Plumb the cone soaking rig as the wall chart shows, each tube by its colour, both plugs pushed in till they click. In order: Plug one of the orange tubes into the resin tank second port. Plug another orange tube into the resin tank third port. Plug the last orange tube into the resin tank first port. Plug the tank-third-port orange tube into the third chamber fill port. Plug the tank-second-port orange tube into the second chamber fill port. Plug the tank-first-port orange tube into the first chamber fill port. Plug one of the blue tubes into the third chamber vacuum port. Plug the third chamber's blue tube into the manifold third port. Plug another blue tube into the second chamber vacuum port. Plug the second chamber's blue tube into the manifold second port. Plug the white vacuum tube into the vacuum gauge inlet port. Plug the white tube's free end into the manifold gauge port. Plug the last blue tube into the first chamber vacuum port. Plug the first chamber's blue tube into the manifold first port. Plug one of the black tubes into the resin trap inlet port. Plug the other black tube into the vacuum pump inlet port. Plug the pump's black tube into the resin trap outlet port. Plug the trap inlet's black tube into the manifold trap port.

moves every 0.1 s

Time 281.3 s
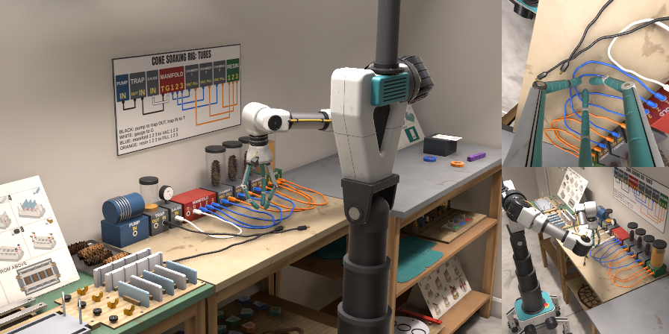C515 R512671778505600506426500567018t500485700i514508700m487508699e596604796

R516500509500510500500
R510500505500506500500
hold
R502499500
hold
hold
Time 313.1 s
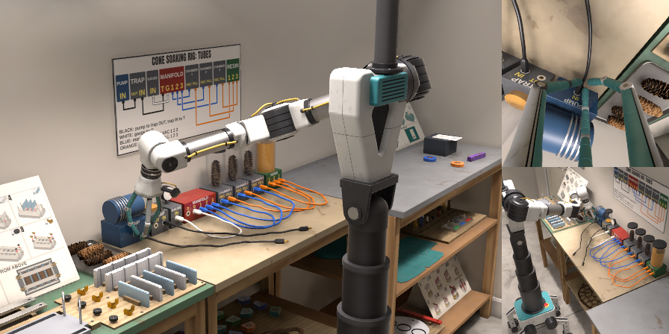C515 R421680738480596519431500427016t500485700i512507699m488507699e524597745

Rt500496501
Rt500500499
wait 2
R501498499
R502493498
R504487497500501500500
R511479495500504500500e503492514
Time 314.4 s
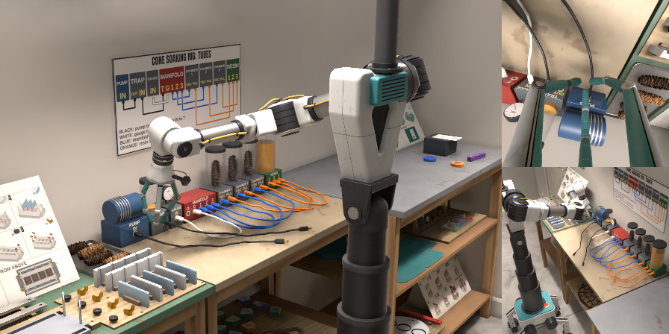C515 R433670737485597522417500444019t500484699i514508700m486508700e530597757

R550495502497535498500
R550497503498535499500e520517517
R550500503498534499500e523518517
R550500503497534499500e523512520
R550500503497534499500e523504524
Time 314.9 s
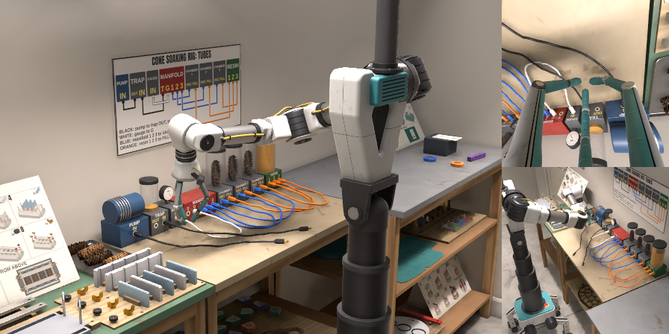C515 R457669739498598521400499498019t500484699i514508700m486508700e540604765

R550500504497534499500e524495530
R550501504497534500500e525490532
R550501504497535500500e527487533
R551501504497535501500e529484534
R552501504497535501500e532484533
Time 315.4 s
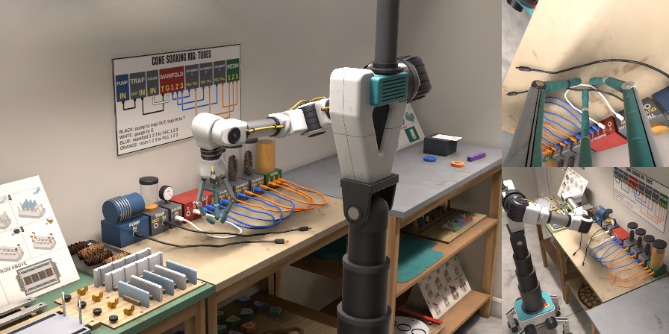C515 R480670741507599515412499547019t500484699i514508700m486508700e552601779

R552501503497534501500e536492529
R552500503497534501500e541500525
R552501503497534501500e544499525
R552500503498534501500e546497524
R552500504499535502500e548499521
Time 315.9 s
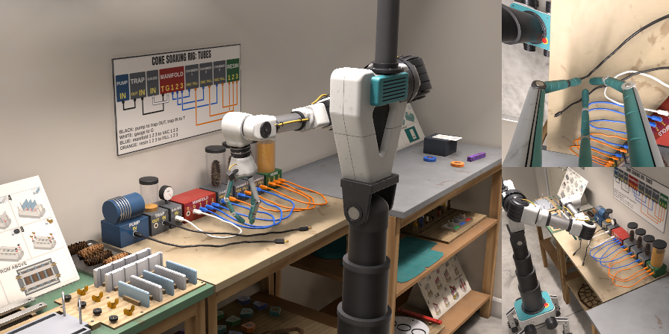C515 R503670742510599507446499584019t500484699i514508700m486508700e570598791

R552501503499534502500
R549501502499532502500
R543500502499528502500
R534500501499522501500
R525500500500516501500
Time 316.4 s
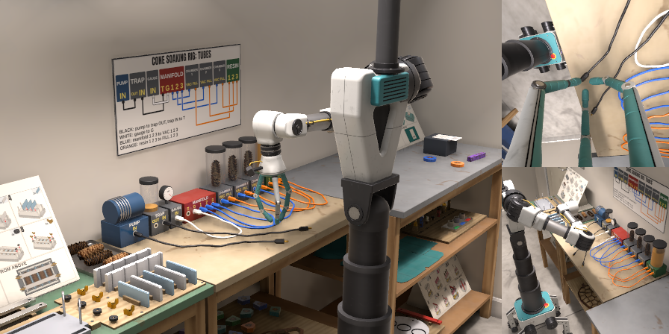C515 R523671744508600501489500599019t500484699i514508700m486508700e590601797

R516500499500510500500
R509499499500506500500
R504499499
R502499499500502500500
hold
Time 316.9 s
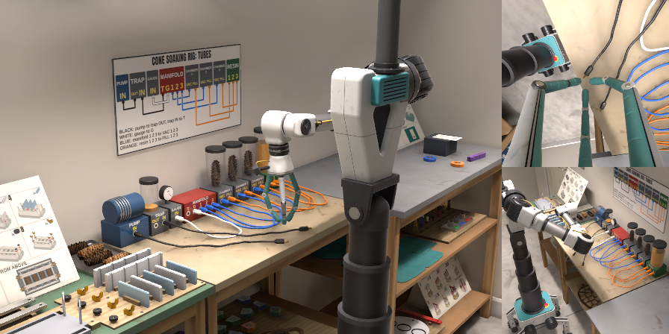C515 R527671744507600500499500600019t500484699i514508700m486508700e595601797

hold
hold
R493508500500501500500
R487518502500502499500
R481529503500503499500
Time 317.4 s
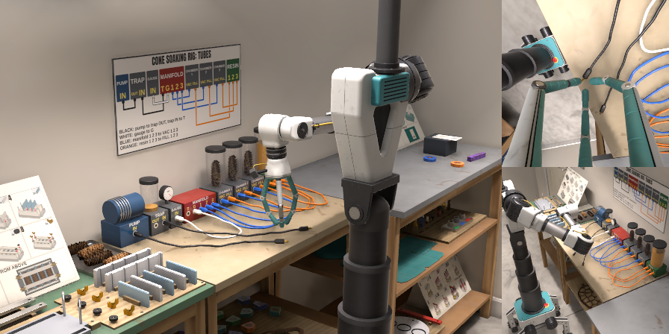C515 R525675745508600500501500600019t500484699i514508700m486508700e594603797

R480534504501504500500
R486532502501503500500e494511494
R492526501
R497517500
R499510499
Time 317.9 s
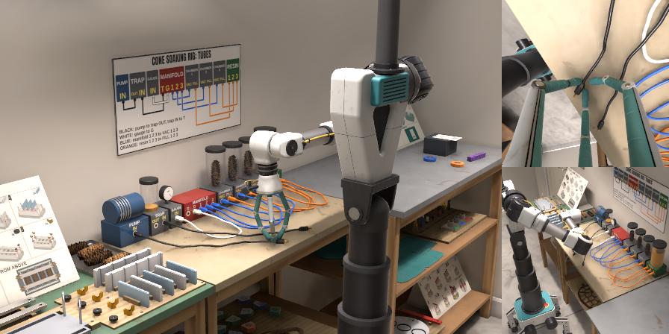C515 R520687746509600500504500600019t500484699i514508700m486508700e591607794

R501505499
hold
R501500499
hold
hold
R499500499t500504500i496498500m505497500
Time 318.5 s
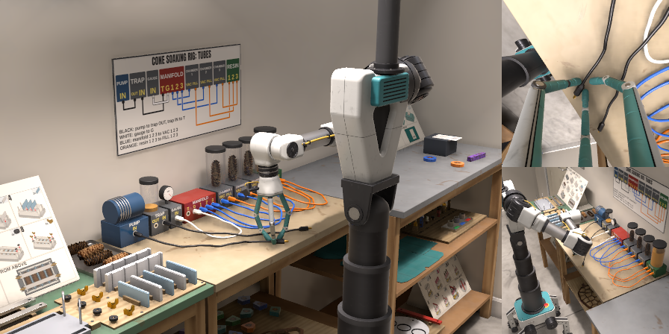C515 R520687746508600500504500600019t500484699i514508699m486508700e591608794

R498501499
R498502499t500500501i496498500m505497500
Rt500498500i496498500m506496499
R500502498i497497500m501498499
R500502498i497498500
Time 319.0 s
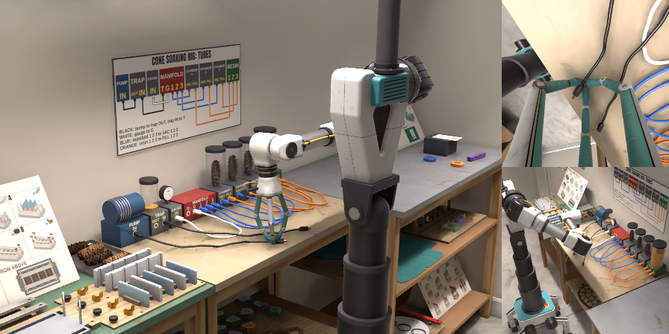C515 R519688746508600500504499600011t500484699i508505699m492506700e591608793

Ri497498500
Ri497498501
Rm500499500
R500500498i497498501
R500497498i497498500
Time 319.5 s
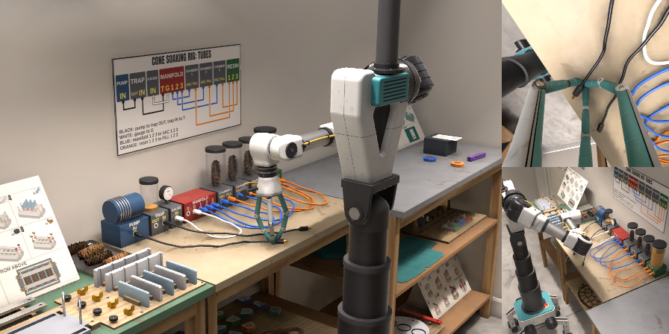C515 R519688746508600500504499600009t500484699i504503699m491506700e591608793

R500493498i496497500
R496481498500498500500i496497500
R489470498500494500500t500511496i488493493m514492494
R473466498500485499500t500523492i475485485m527484487
R457469498500476497500t500527489i470483481m531482483
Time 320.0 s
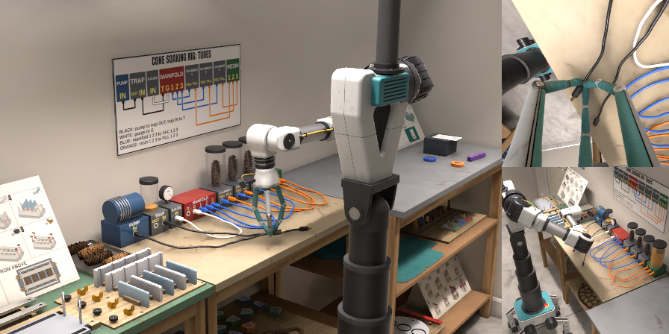C515 R516680746508600501497500600003t500486699i501501699m494504698e587605794

R447477497500469497500t500518494i478487488m520487490
R446483496501466497500t500519493i477486487m521486489e446479489
R451489496501465498500t500522492i473484485m525484487
R457492497501464499500t500525490i470482482m528482484
R462495497501463499500t500527489i467481479m531481482
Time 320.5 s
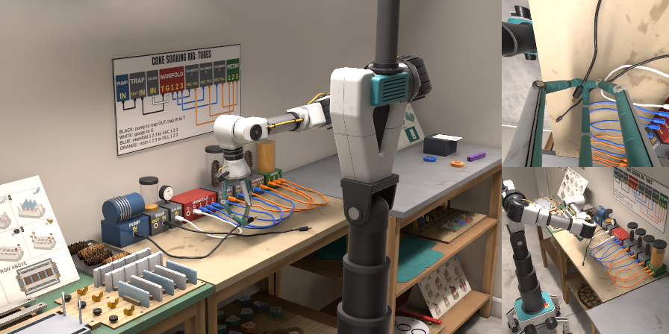C515 R494673745511599506450500587002t500486698i501501699m495504698e564597789

R464496497501463499500t500529488i465480478m533480481
R467498497501463499500
R468499497501463499500
R470500497501462500500e479487490
R472501497502462500500i466480478
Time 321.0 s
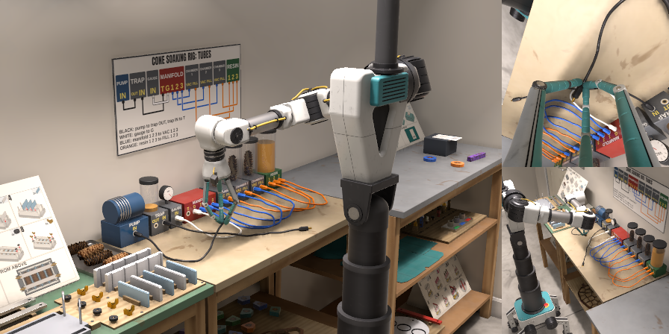C515 R479673745508599513412501547001t500486698i500501699m495505698e552592783

R473500497502462501500
R474501497501463500500
R474501497501463500500t500526489i469482481m530481483
R474502498501463500500t500529488i466480478m533479481
R475502497501462501500t500522492i474485485m525484487
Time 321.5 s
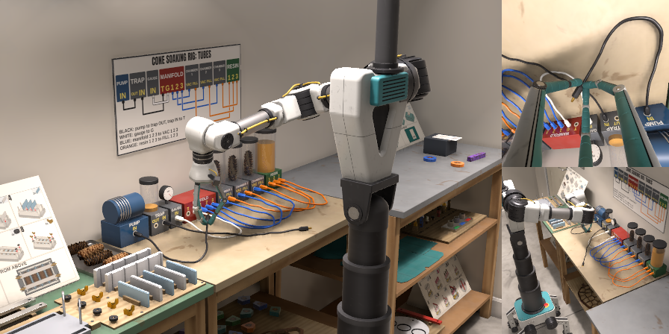C515 R467674745499599516400501492002t500486698i499500698m495504698e545588779

R475502498501462501500t500520492i476486486m523485488e490491495
R475502498502462501500e490490495
R473503500502463501500e491491495
R469506503501463501500
R466510508501465501500
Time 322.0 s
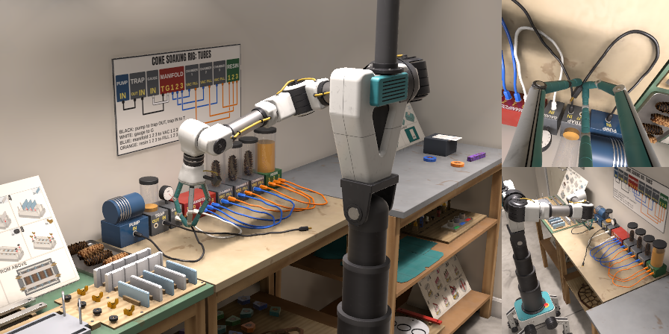C515 R455675745490598515420501440003t500486698i499500698m494504698e541584777

R466514513500474501500i477486487
R468517516500484501500
R476515515500492501500
R483510512t500523491i474484484m528483485
R491505507t500522492i476485486m526485487
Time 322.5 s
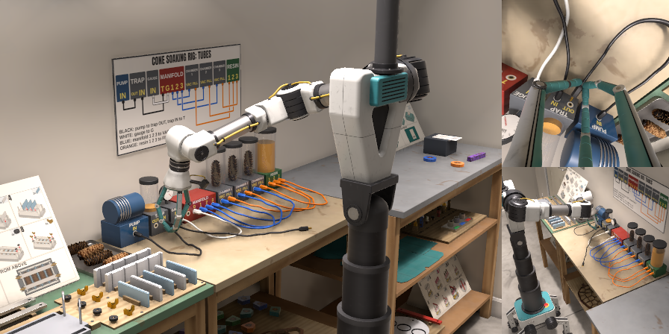C515 R442682751486598512438500422003t500486698i499500698m494504698e537587771

R496502503t500520493i477486487m524486488
hold
R499500499
hold
hold
hold
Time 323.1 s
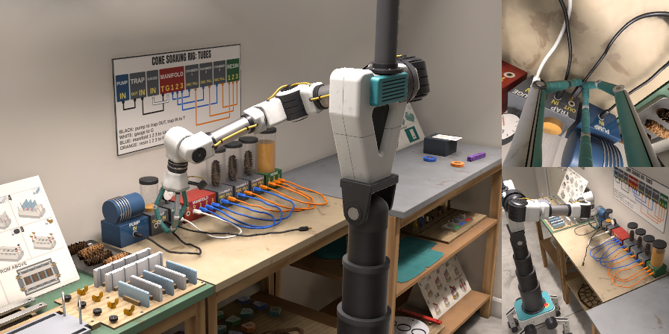C515 R441683752485598512438500422003t500486699i499500698m494505698e536587771

R499499499499498497500
R498500499497496495500
R495500499495494492500
R495501500494493491500t500513496i486491493m515490493
R496500499494494492500
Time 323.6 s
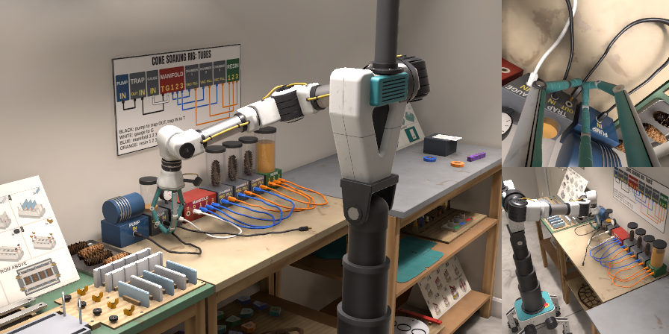C515 R440683752492600506443501418003t500486699i499500698m493505699e532587766

R498500499496496494500
R499499499498498497500t500516494i482489490m520488491
Rt500519493i479487488m523486489
Rt500521492i477486486m525485487
Ri477486487
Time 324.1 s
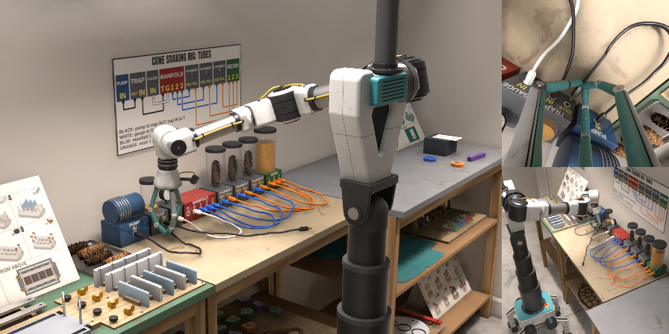C515 R439684752497600502446500416003t500486699i499500698m493504698e530587762

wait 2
R498499500
R495499502
R494499503
R494499503
R495499502
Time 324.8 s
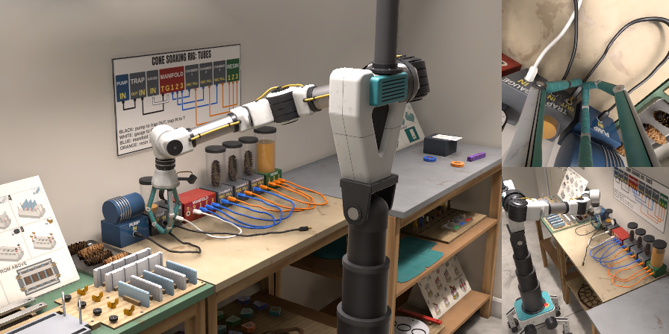C515 R437684753497600502446500416003t500486699i499500698m493504698e528587760

R496499502
R497499502
R497498501
R499496500502499503500
R501493500505498507500e511493520
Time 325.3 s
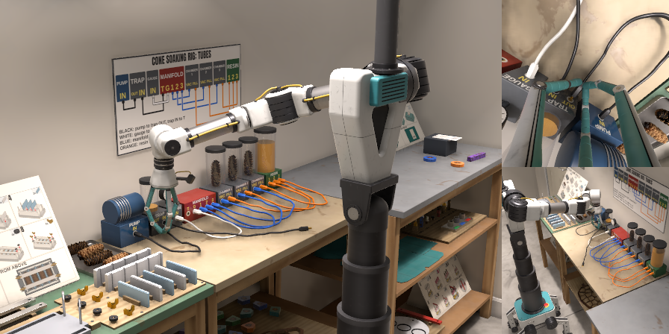C515 R436683754496600503446500416003t500486699i499500698m493504698e528588759

R502491501506497509500t500523491i474484484m528483485
R502490501506497510500t500526489i471482481m531481482
R500492501504498507500t500529488i467480479m535479480
R497495502t500525490i472483483m530482484
Rt500520492i478486487m524486488
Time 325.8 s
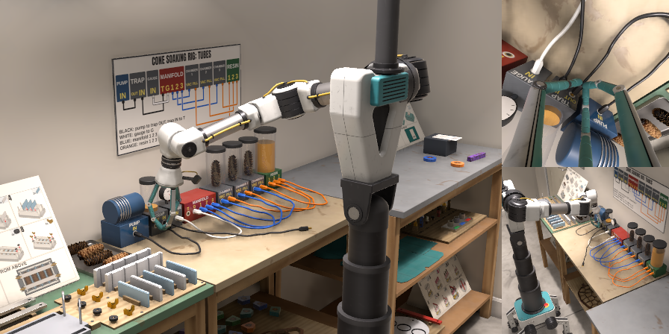C515 R436681755486599509449500414003t500486698i499500698m494505698e533585768

Rt500514495i484490491m517489492
Rt500509498i491494496m510493496
Rt500506499i495496498m507495498
hold
Ri494495497
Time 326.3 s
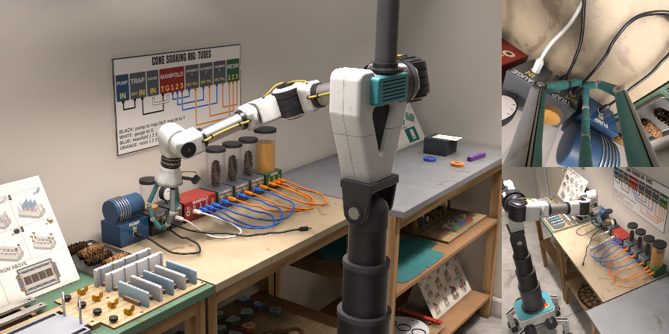C515 R436681755486599509449500414004t500486699i499501699m492505699e533585767

R498497502
R495497504
R493497506
R491497508t500507498
R491497508
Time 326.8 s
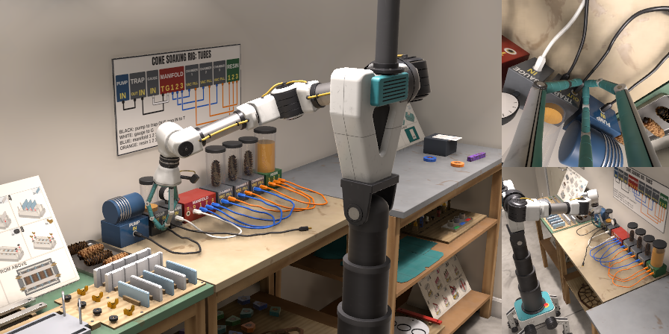C515 R434681756486599509449500414004t500486699i504502700m495504699e532585766

Rm506495497
R496498503i488494495
R501500498
R504501495
R505501495
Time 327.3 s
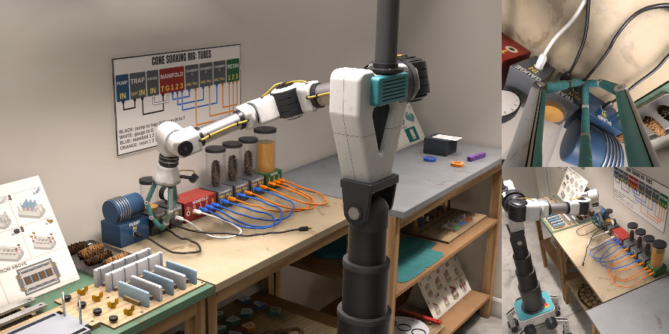C515 R434680756485598509449500414004t500486699i503502700m494503698e532585766

R504501495
hold
hold
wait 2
Rt500503499i496498497m504499498
Rt500499500i505503499m498502500
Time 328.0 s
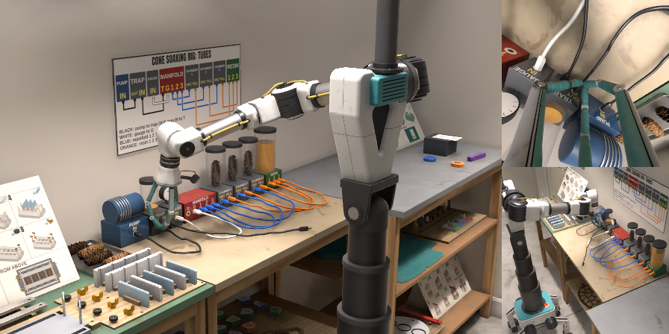C515 R434681756485598509449500414002t500487699i502501699m493503698e533585767

Rt500497501i511507500m494505501
Ri511507501m494505501
Rt500497501
hold
R501500499500501500500
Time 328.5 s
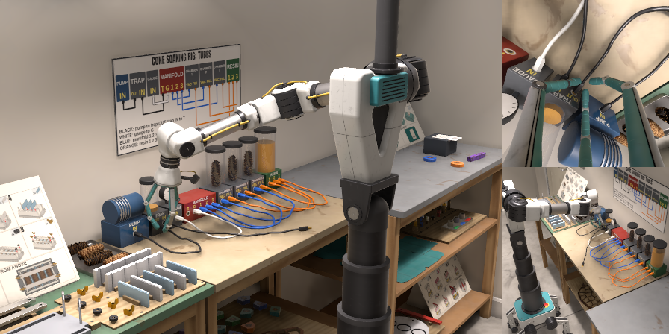C515 R435681756485599509449500414019t500483700i514508700m486508699e533585767

R502502498500503501500
R504503497501504501500t500501500
R505504497501505501500
R504503497501504501500
hold
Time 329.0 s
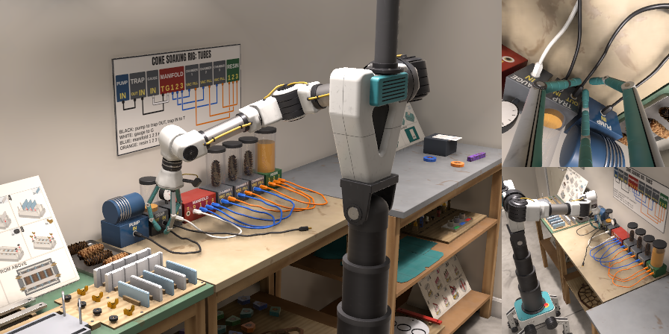C515 R436682755485598511444500417019t500484700i514508700m486508699e534586768

hold
R501500498
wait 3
R500498500t500503500i498499500m502499500
R499497502t500506500i496498500m504497500
Ri496498500
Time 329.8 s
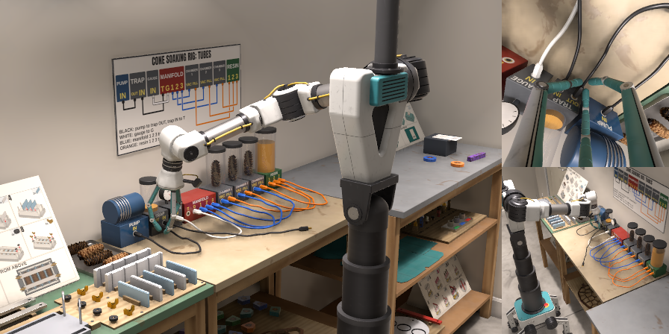C515 R436683756485598511444500417013t500488700i511506700m489508700e534587768

R499497501t500506500i496497500m504497500
Rt500507500i496497500m504496500
Rt500502499i495497500m504495499
Ri494497499m505494499
Ri493496499m506494499
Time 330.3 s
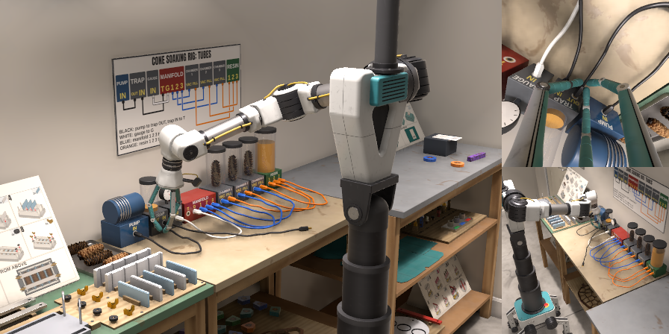C515 R436682756485598511444500417008t500488700i506504700m492507700e534586768

R499499500i494496499
Ri494496499m505494499
R499498500i494496499m506494499
Rt500502499i494496499
Rt500503499i496498498m503496498
Rt500514495i483490491m516488491
Rt500525490i469483483m529481483
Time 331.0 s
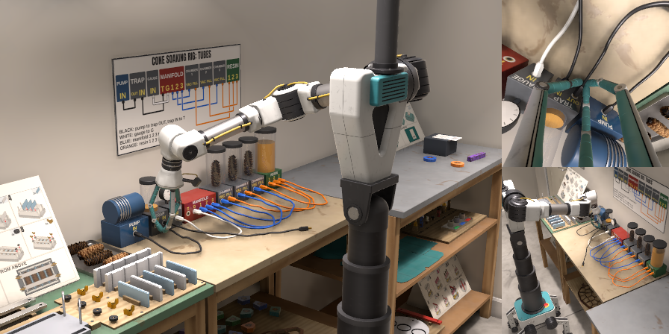C515 R436682756485598511444500417003t500488700i505502701m496505700e534586768

Rt500533485i460478475m538476475
hold
Rm536477477
R499499499500501501500t500531486
R500498498500502501500
R501498497500503501500
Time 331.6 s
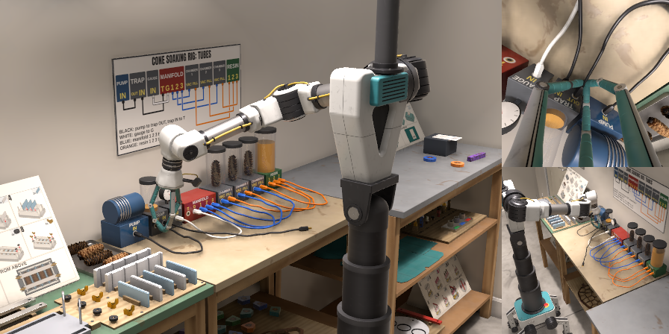C515 R436682756484598511443500418000t500489699i504501700m498504699e534587768

R500498497501503501500
R499498497501503501500t500530487i461479477m535477478
R498498498t500522491i471484484m526482485
R497498500t500515495i480489491m517488492
R495498503i479489490m517487491
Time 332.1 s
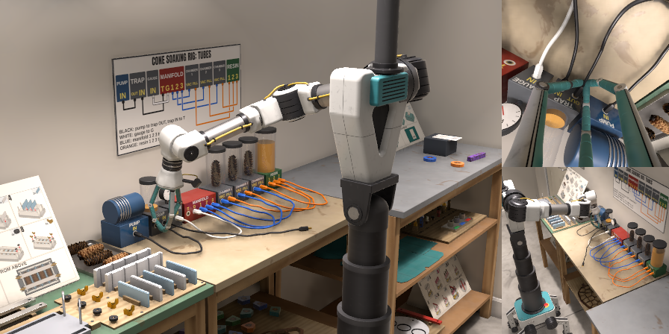C515 R435682755484598512440500420001t500489699i505501700m498504699e534587768

R493497505t500519493i475487487m521485488
R493495506t500523491i471485485m525483486
R493494506t500525489i467483482m529480483
R493495505t500528488i464481479m532478481
R492496504t500531486i461479476m535476478
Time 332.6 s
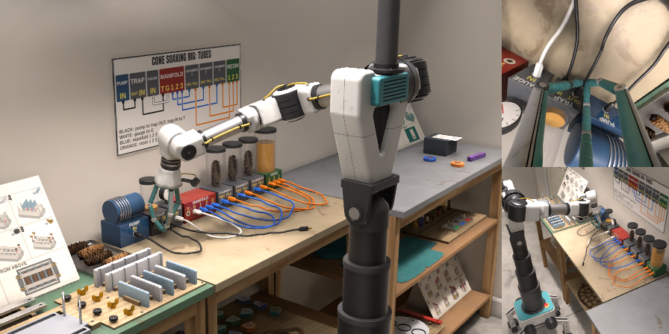C515 R435682756485598511440500420001t500489699i505501700m499504699e533587766

R492497504i460479475m535476477
R493498504
R493499505
R494499507
R494498508t500531486
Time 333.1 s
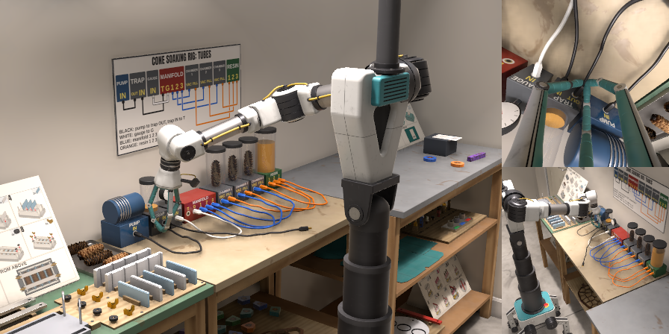C515 R434682756485598511439500420000t500489699i505501700m499504699e532587766

R496497507
R496495505
R496494505
R495493505
R494493504
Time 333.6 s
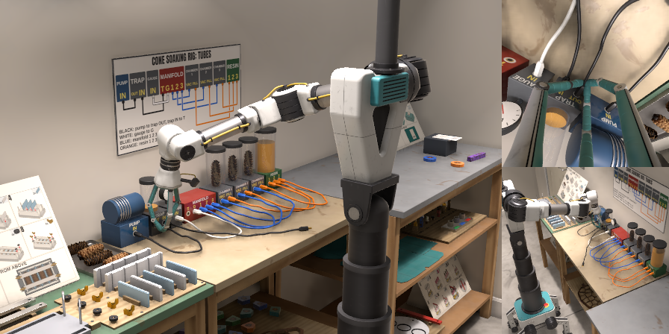C515 R434682757485598511440500420001t500489699i505501700m500505699e533587766

R494494504
R494496503e495495497
R497497501e498496500
R499498499
R500499498
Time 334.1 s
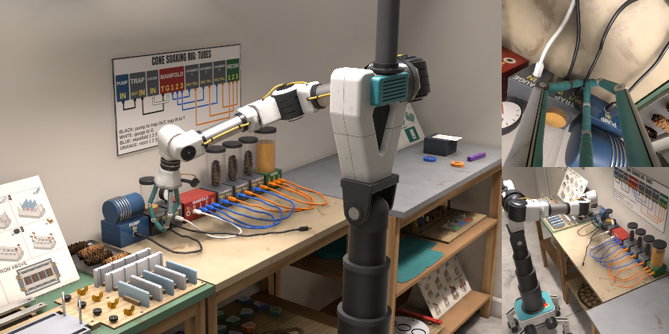C515 R434682756484598512440500420000t500489699i505501700m499504699e532586766

R500499498
hold
R500498499
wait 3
Rt500526489i466482480m528480482
Rt500512496i485493492m510491493
Rt500498499i504504498m492501499
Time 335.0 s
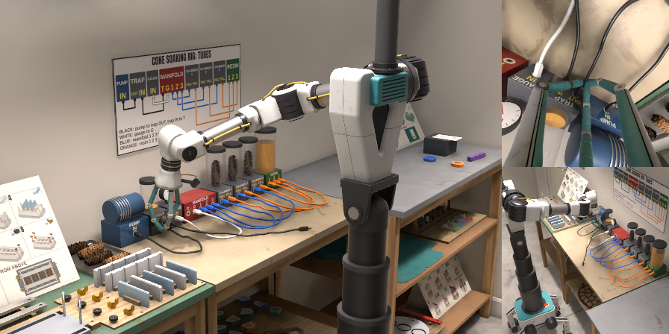C515 R435682756484598512440500420001t500489699i505501700m499504699e533586767

Rt500495500i509507499m487504500
Rt500494501i510507500m487504501
Rt500496501m489503502
Ri502501501m491502502
Rt500501500
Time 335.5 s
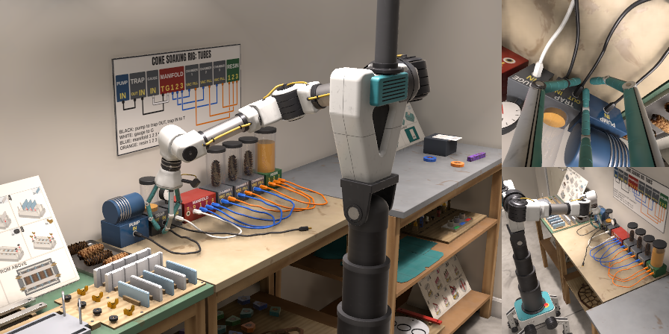C515 R435682756484598512440500420019t500483700i515509700m489508699e533586767

Ri499499500m491501502
R499498500
R500494499m491502502
R502489498
R508480497500503499500m491502501
R516472497500507499500
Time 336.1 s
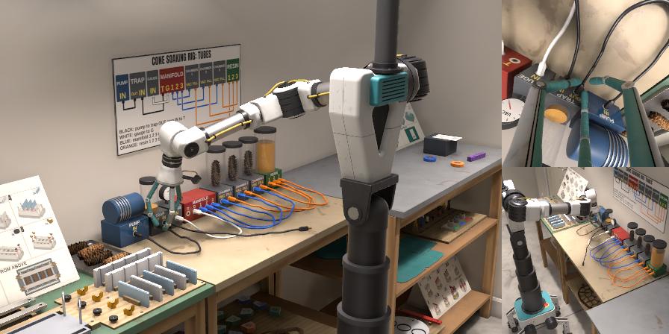C515 R436678756484598512438500421023t500484699i514508700m480509700e534585769

R530470499499515499500m501500500
R543474504499523499500m506499499
R552480509498530499500m506499499e530490533
R556487511498534498500m504499499
R557493512498535498500
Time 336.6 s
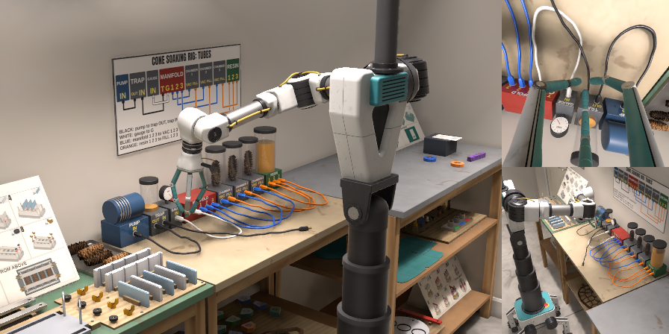C515 R456669759490598515413499450020t500484699i514508700m485508699e545580782

R556497512498535498500
R556499512498535498500
R556500512498535499500
R557501512498535499500e541504523
R557500513498535499500
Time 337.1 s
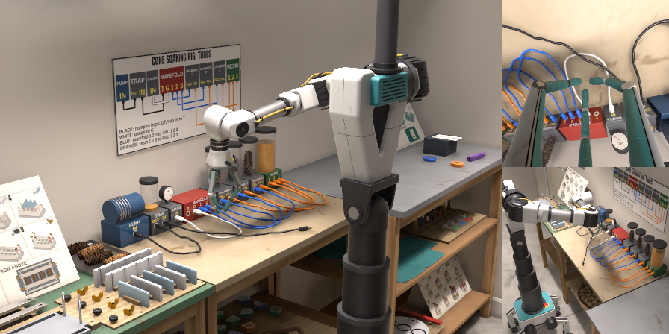C515 R481669765499599515400499500020t500484699i514508700m486508699e561582793

R557500513498535499500
R557501513498535500500
R558501513498535500500
R558501513498535500500
R558501513498535500500e555500513
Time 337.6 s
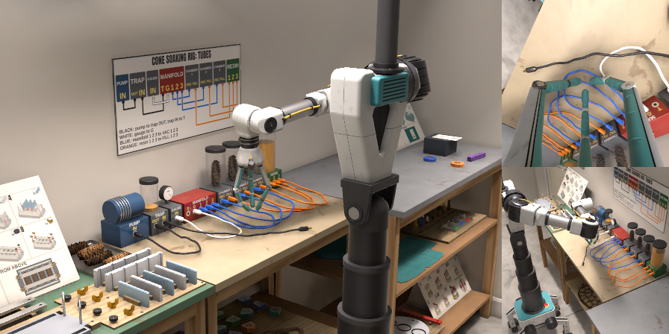C515 R506670771505599510414499551020t500484699i514508700m486508699e583584801

R558501513498535500500
R558501513498535501500
R558500513499535501500
R555500512499533501500
R550500510499530500500
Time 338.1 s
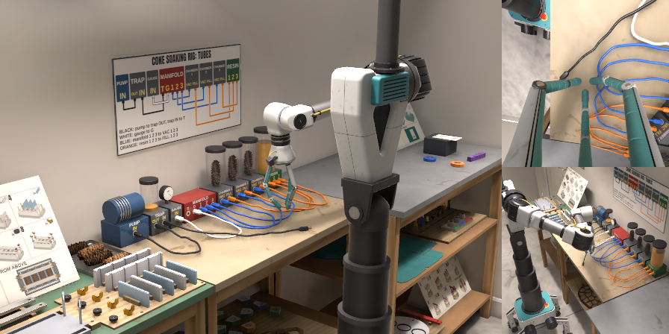C515 R531671777507600504450500587020t500484699i514508700m486508699e609584804

R540500508499524500500
R530500506500518500500
R520500503500512500500
R513500501500508500500
R507499500
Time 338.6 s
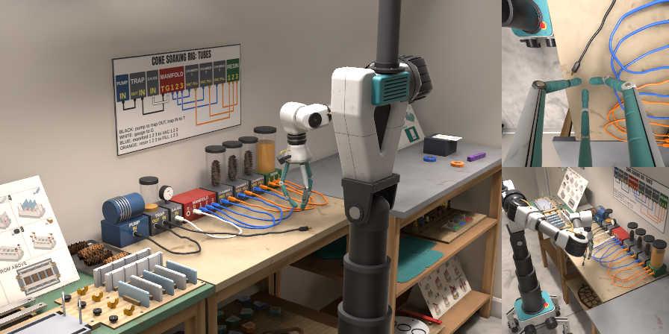C515 R543671779507600502471500596020t500484699i514508700m486508699e623582803

hold
hold
hold
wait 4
R496507491
R492516484e489509500
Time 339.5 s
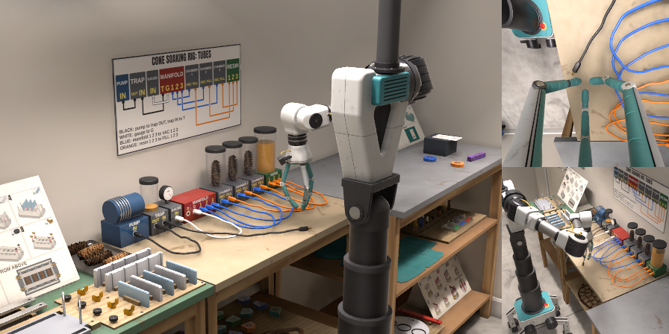C515 R543671779507600502472500596020t500484699i514508700m486508699e623583803

R489527477e483516499
R489533477e482518498
R492532482
R496526489
R499518495
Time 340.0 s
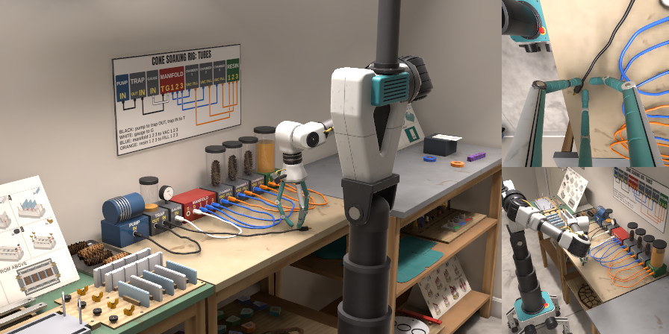C515 R539685771508600502472500596020t500484699i514508700m486508699e616590802

R500511498
hold
hold
hold
hold
R500500498t500505500i495498500m504498500
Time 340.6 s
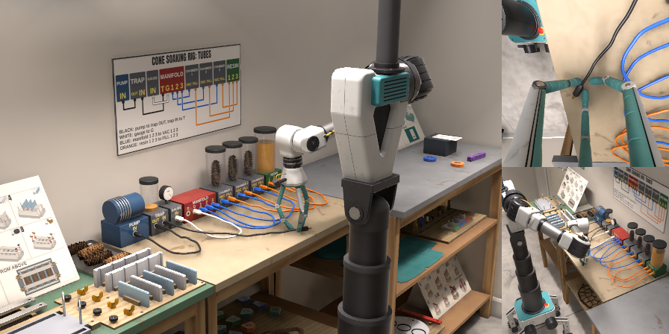C515 R539687771508600502472500596020t500484699i514508700m486508699e615591802

R499501498
Rt500505500i496497500m504498500
Rt500500499i496497500m499500500
R500501499i496497500
Ri496497500
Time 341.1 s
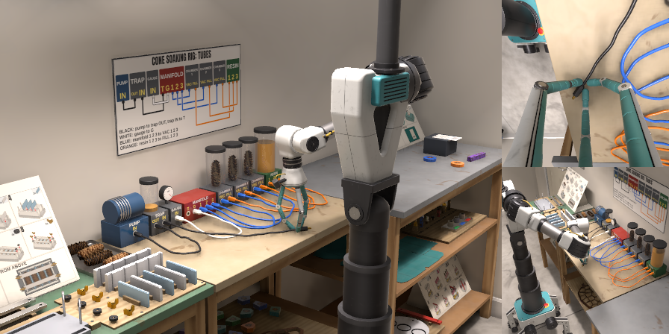C515 R538688771507600502472500596012t500487699i508505699m487508700e615592802

Rt500499500i496497500
R501501498i496497500
Ri496497500
R502500498i496497500
R502497498i495497500
